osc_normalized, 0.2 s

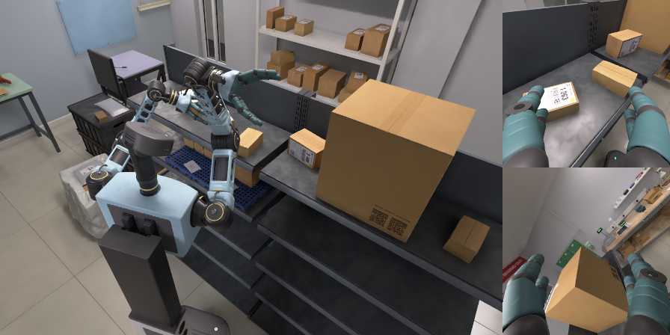R 159 -360 760, -21 -97 -8, -58 19 -79, 112, tips 19 -66 131, 19 66 131, -19 66 131, -19 -66 131. L 506 -14 463, 37 -80 -48, -91 -42 0, 112, tips 19 66 131, 19 -66 131, -19 -66 131, -19 66 131. Base. Camera -564 -545 1161, 72 22 -65, 30 -95 1

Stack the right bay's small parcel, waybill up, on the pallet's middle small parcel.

[-0.004, -0.002, 0.000, 0.000, 0.000, 0.000, -1.00, 0.000, 0.000, 0.000, 0.000, 0.000, 0.000, 0.000, 0.000, 0.000, 0.000, 0.000, 0.000, -0.003, -0.001, -0.001, 0.000, 0.000, 0.000, -1.00, 0.000, 0.000, 0.000, 0.000, 0.000, 0.000, 0.000, 0.000, 0.000, 0.000, 0.000, 0.000, -0.231, -0.266, -0.018]
